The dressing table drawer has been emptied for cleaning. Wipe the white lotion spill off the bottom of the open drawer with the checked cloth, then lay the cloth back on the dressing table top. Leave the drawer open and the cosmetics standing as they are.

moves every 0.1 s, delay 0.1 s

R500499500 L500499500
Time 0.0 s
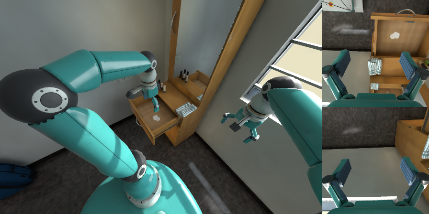C550 R575601300500600500446500584096e553544232 L484602341500600500446500584096e445528282

L505502503
L514506509
L524511517
L532515522500499500500
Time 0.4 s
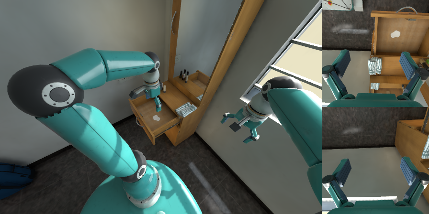C550 R575601300500600500446500584096e553544232 L490605344500600500446500584096e449528289

L537518525
L540519527500499500497
L541520528
L541521528501499499490
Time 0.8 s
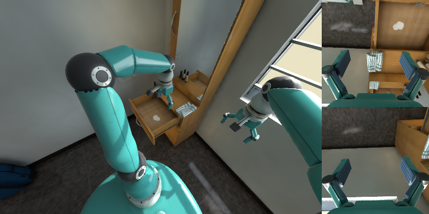C550 R575601300500600500446500584096e553544232 L507613355499600499445500584096e462532306

L541523527
L540524527501499499489
L539527526
L537529525501499499491
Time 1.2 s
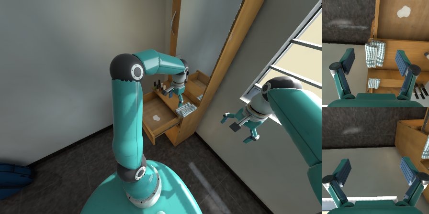C550 R575601300500600500446500584096e553544232 L525624367499600499444500583080e477540320

L535532524
L532535522501499499493
L527536519
L521533515
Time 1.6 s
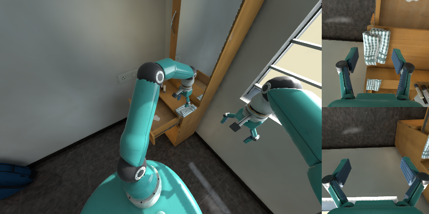C550 R575601300500600500446500584096e553544232 L539640376500600500443500582068e491553330

L515526510
R499498499 L509520507
L504512504
hold
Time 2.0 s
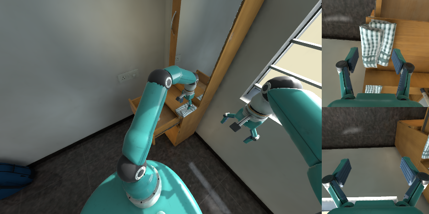C550 R575601300500600500446500584096e553544232 L544649379500600500443500582068e496560334

hold
hold
hold
hold
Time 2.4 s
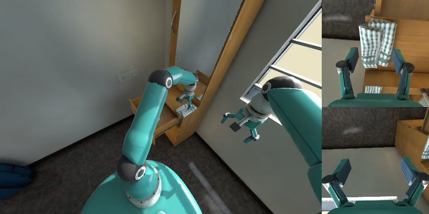C550 R575601300500600500446500584096e553544232 L544649379500600500443500582068e496560334

L499497500
hold
hold
hold
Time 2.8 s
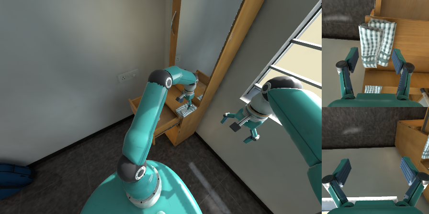C550 R575601300500600500446500584096e553544232 L543649379500600500443500582068e496560334

L501500500
L504505503
L508512507
L511521510
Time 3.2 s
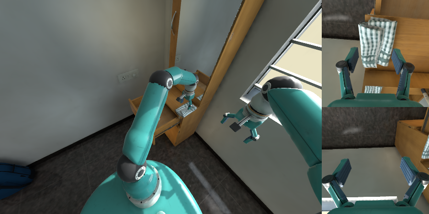C550 R575601300500600500446500584096e553544232 L546653381500600500443500582068e498563335

L512525510500499501500
L508522507
L504514503500500500500
L501506501
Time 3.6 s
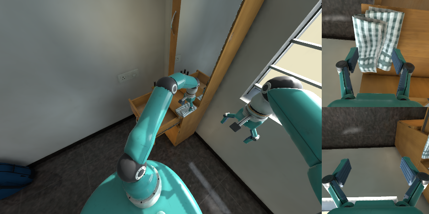C550 R575601300500600500446500584096e553544231 L549661384499600500442500582068e503572338

L501504500
L500504500
L500504500
L499503500
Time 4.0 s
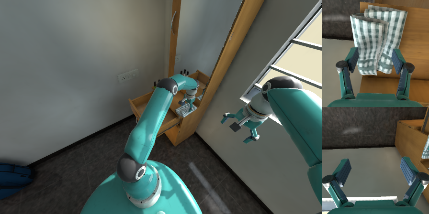C550 R575601300500600500446500584096e553544232 L550664384499600500442500582068e503573339

L499502500
L500502499
L500502499
hold
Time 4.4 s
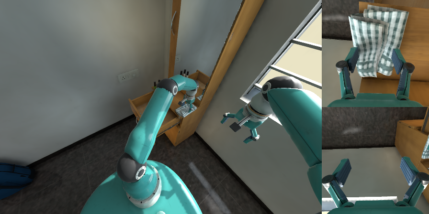C550 R575601300500600500446500584096e553544232 L550665384499600500442500582068e504574339

L499500500
L500501500
L500501500
hold
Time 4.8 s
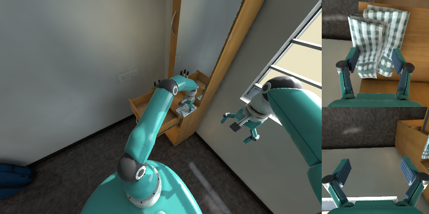C550 R575601300500600500446500584096e553544232 L550666384499600500443500582068e504575339

L499499500
hold
hold
L500499499
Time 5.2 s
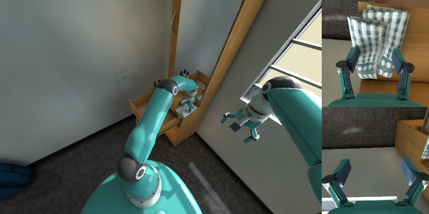C550 R575601300500600500446500584096e553544232 L549666384499600500442500582068e504575339

L500500499
hold
L499501500
hold
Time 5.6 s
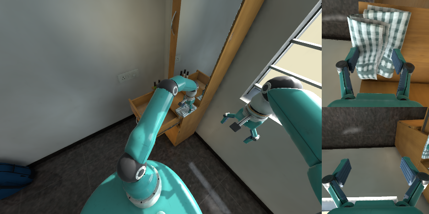C550 R575601300500600500446500584096e553544232 L549667384499600500442500582068e504575339

L499500500
L500500499
L500501499
hold
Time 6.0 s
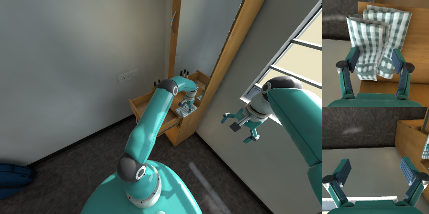C550 R575601300500600500446500584096e553544232 L550668384499600500443500582068e504576340

L499500500
L499500500
hold
L500500500
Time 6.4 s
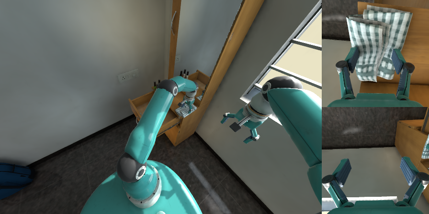C550 R575601300500600500446500584096e553544232 L549668384500600500442500582068e504576340

hold
hold
hold
L499500500
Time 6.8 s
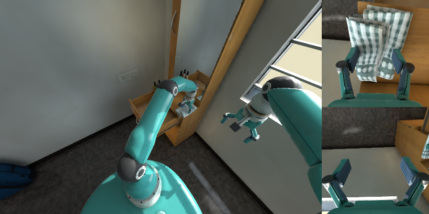C550 R575601300500600500446500584096e553544232 L550668384500600500442500582068e504576340

L499501500
hold
hold
hold
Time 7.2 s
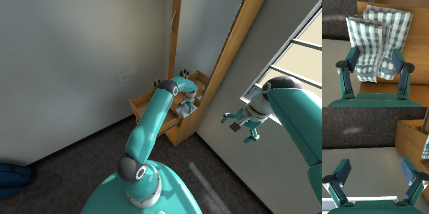C550 R575601300500600500446500584096e553544232 L549668384500600500442500582068e504576340

L500501500
hold
hold
hold
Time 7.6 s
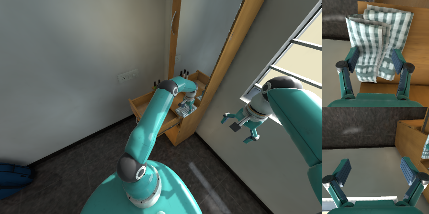C550 R575601300500600500446500584096e553544232 L550668384500600500442500582068e504576340

L499500500500500500490
hold
L499500500500500500490
L499500500501500500490
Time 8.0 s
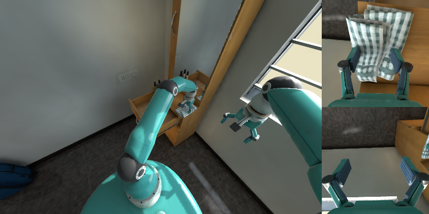C550 R575601300500600500446500584096e553544232 L550668384500600499442501582057e504576340

L499501500501500500490
L500500500500500500490
L500500500500500500490
L499500500500500501490
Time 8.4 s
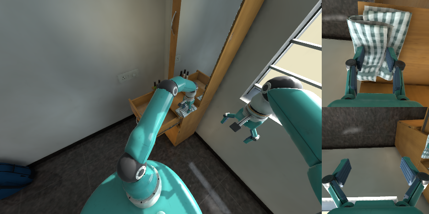C550 R575601300500600500446500584096e553544232 L550668384500600499442501582037e504576340

L499500500500500501490
L499501500500500500490
L499500500501500500490
L499501500501500500490
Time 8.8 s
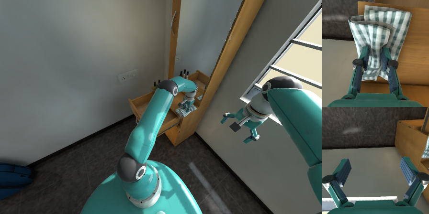C550 R575601300500600500446500584096e553544232 L550668384500600500442500582022e504576340

L500501500500500500490
L499501500500500500491
L499502500500500500493
L499502500500500501495
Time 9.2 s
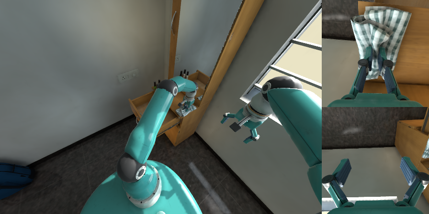C550 R575601300500600500446500584096e553544232 L550668384500600500442500582010e504576340

L499503500500500501495
L499503500500500500495
hold
hold
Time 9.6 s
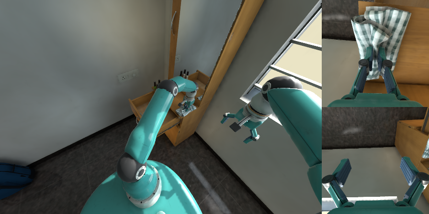C550 R575601300500600500446500584096e553544232 L550668384500600500442500582009e504576340

L498494500500503500500
L498484500500505501500
L498473500
L497465499
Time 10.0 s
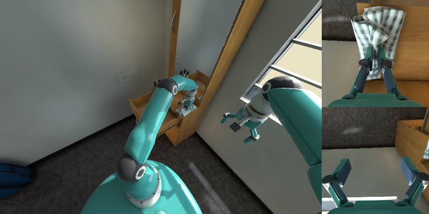C550 R575601300500600500446500584096e553544231 L549662384499600500446500584008e503572338

L494467497
L491475497
L493486498
hold
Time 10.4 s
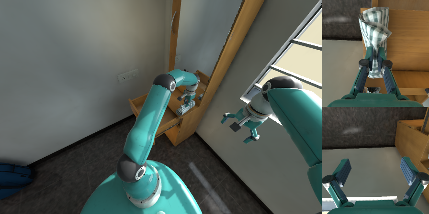C550 R575601300500600500446500584096e553544232 L547652383499600500446500584008e500566336

hold
hold
hold
hold
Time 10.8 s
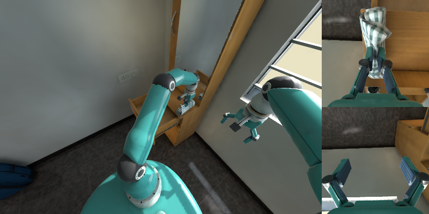C550 R575601300500600500446500584096e553544232 L546652383499600500446500584008e500566336

hold
hold
L488493500500500499500
L474488500
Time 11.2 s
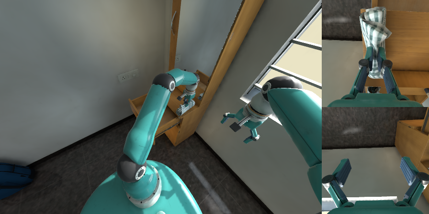C550 R575601300500600500446500584096e553544231 L545651383499600500446500584008e498564336

L461488500
L453492500
L450496500
L449498499
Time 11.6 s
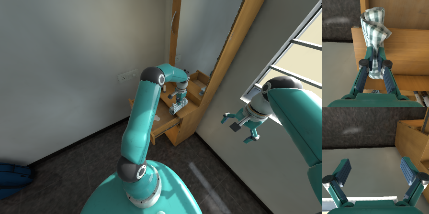C550 R575601300500600500446500584096e553544232 L526648384500600500446500584008e485556335

L448499499
L448500499
L450503499
L452509499500500500500
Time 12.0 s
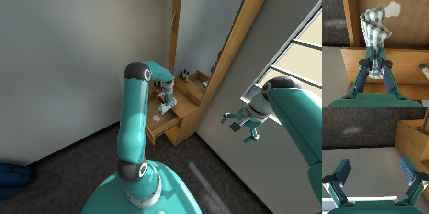C550 R575601300500600500446500584096e553544232 L504649384501600500446500584008e473551332

L458521500
L466533500
L479542499
L490547500
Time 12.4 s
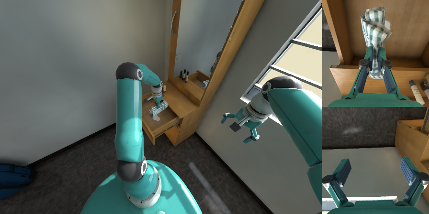C550 R575601300500600500446500584096e553544232 L489665384501600500446501584008e467555336

L496549500
L499548500
L500543499
L500537499
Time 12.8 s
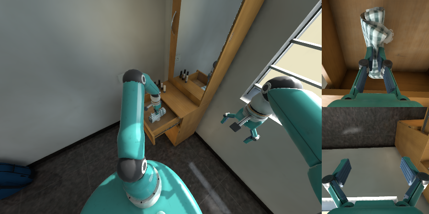C550 R575601300500600500446500584096e553544232 L489686384500600499446501584008e469568345

L500529500
L500521500
L500513500
L500508500
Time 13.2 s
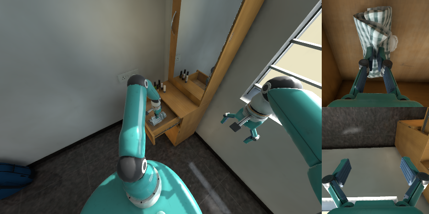C550 R575601300500600500446500584096e553544232 L489694384500600500446500584008e470576348

L499505500
L499505499
L500506499
L500506500
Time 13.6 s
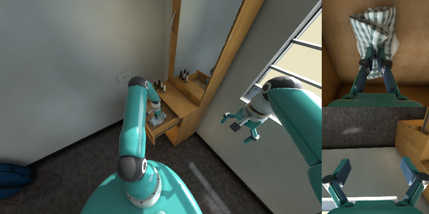C550 R575601300500600500446500584096e553544232 L489697384500600500446500584008e470578349

L500506500
L500505500
L500503500
hold
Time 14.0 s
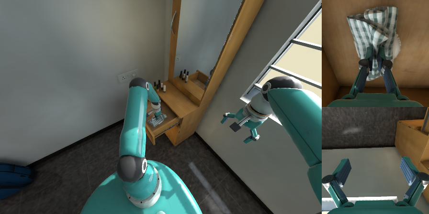C550 R575601300500600500446500584096e553544232 L489700384500600500446500584008e471580350

hold
hold
hold
hold
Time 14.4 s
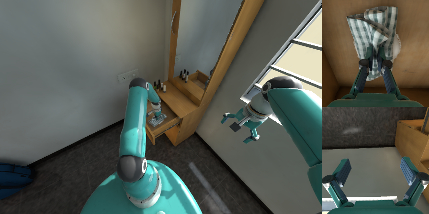C550 R575601300500600500446500584096e553544232 L489700384500600500446500584008e471580350

hold
hold
hold
L500499500
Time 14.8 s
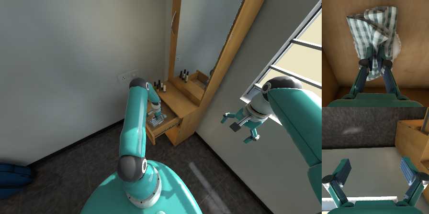C550 R575601300500600500446500584096e553544232 L489700384500600500446500584008e471580350

L504499503
L507500506
L506500505
L501500501
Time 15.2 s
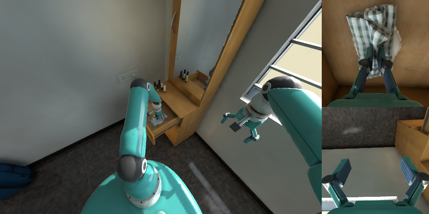C550 R575601300500600500446500584096e553544232 L491700386500600500446500584008e472582350

L494500496
L488501493
L485501492
L486501492
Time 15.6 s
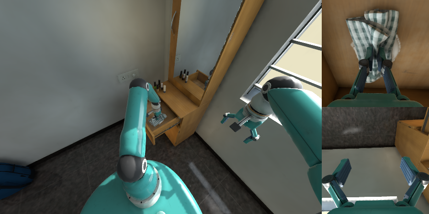C550 R575601300500600500446500584096e553544232 L486701383501600500446500584008e470581350

L491501495
L498501499
L504501504
L510500508
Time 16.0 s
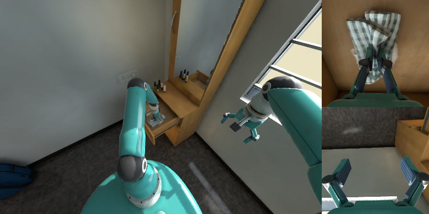C550 R575601300500600500446500584096e553544232 L486701383500600500446500584008e469581350

L512500513
L511500514
L505501511
L498500507
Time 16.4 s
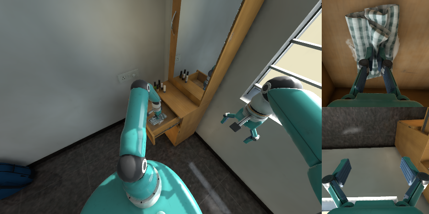C550 R575601300500600500446500584096e553544232 L490702388500600500446500584008e472584351

L489501502
L483501498
L481501495
L482501496
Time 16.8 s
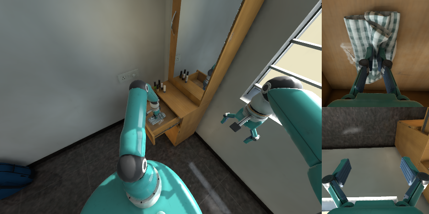C550 R575601300500600500446500584096e553544232 L484702388501600500446500584008e468584351

L486501499500499501500
L493501503
L501501509
L507501514
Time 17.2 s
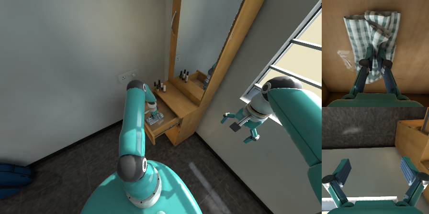C550 R575601300500600500446500584096e553544232 L481703390500600500445500584008e467585352

L511501517
L511501516
L506501513
L499501508
